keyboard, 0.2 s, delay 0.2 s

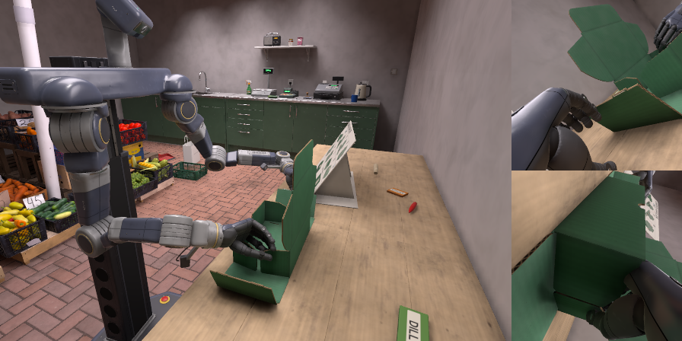R 34 443 590, 85 43 -30, 34 -3 94, 0, tips 14 41 124, 21 53 125, 3 54 126, -13 46 121, -28 49 110. L 169 460 988, 19 71 -68, -19 70 68, 54, tips 15 -12 124, 21 -82 125, 4 -81 125, -13 -82 122, -28 -85 109. Base. Camera 503, 0 34 94, 100 -1 0

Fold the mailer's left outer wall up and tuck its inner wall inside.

L> a9 f1 s23 k2 l1
